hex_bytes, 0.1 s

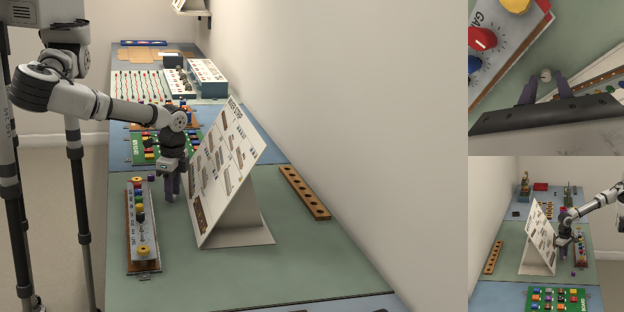R -146 644 1248, 0 100 1, 31 -1 95, 36. Base. Camera 670, 2 39 92, 100 -4 0

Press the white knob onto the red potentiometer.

7FA80781B80480A7FEFFF800800800
